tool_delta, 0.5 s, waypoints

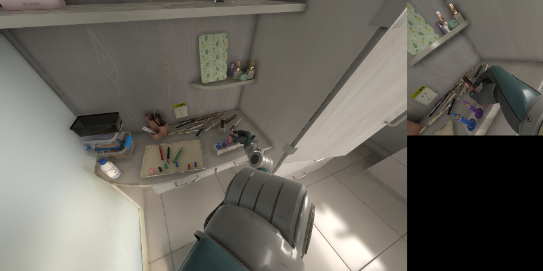R 155 537 501, -73 34 60, 63 -2 78, 0, tips 16 40 124, 16 62 125, 7 45 63, -11 43 56, -22 42 51. Base. Head -53 47. Camera 657, 0 74 68, 100 0 0

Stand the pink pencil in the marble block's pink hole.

R493500503500500500501t501508497i501491497m500499500r500500500l500500500 B500500500
